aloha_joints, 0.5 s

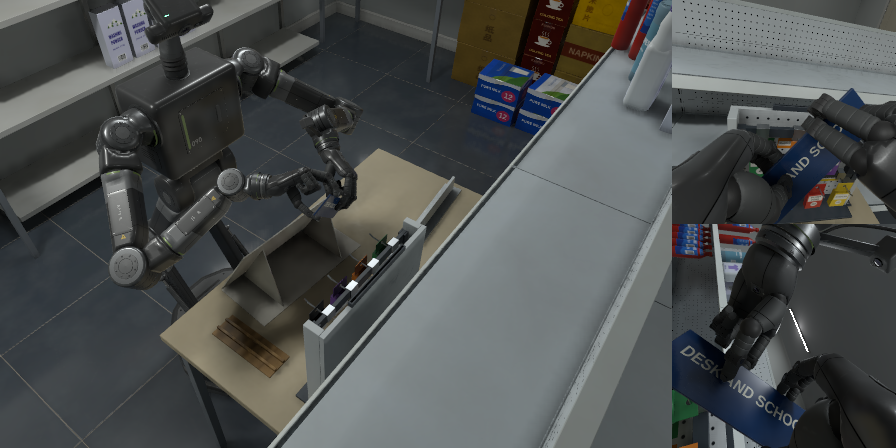R joints 52 35 -52 125 1 -48 11, 526 -40 425, 93 5 -36, 19 78 60, 55, tips 16 8 124, 23 79 125, 7 78 125, -10 43 56, -22 42 51. L joints 57 32 -48 119 38 -71 91, 499 13 369, 18 -71 -68, -98 -17 -9, 0, tips 19 -56 116, 23 -69 125, 4 -66 123, -9 -33 67, -20 -34 61. Torso joints 374. Base. Camera 1098 -740 1279, -43 55 -71, 79 61 0
[0.991, 0.561, -0.839, 2.071, 0.657, -1.243, 1.587, 0.00, 0.019, -0.056, 0.116, 0.023, -0.069, 0.125, 0.004, -0.066, 0.123, -0.009, -0.033, 0.067, -0.020, -0.034, 0.061, 0.905, 0.609, -0.911, 2.175, 0.011, -0.830, 0.187, 0.58, 0.016, 0.008, 0.124, 0.023, 0.079, 0.125, 0.007, 0.078, 0.125, -0.010, 0.043, 0.056, -0.022, 0.042, 0.051, 0.374, 0.000, 0.000, 0.000]

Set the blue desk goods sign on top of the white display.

[0.991, 0.560, -0.839, 2.071, 0.656, -1.244, 1.587, 0.00, 0.020, -0.071, 0.107, 0.023, -0.062, 0.123, 0.005, -0.058, 0.120, -0.010, -0.034, 0.066, -0.019, -0.035, 0.060, 0.905, 0.609, -0.911, 2.176, 0.012, -0.831, 0.187, 0.61, 0.016, 0.007, 0.124, 0.024, 0.081, 0.125, 0.006, 0.081, 0.126, -0.010, 0.043, 0.056, -0.021, 0.042, 0.051, 0.374, 0.000, 0.000, 0.000]
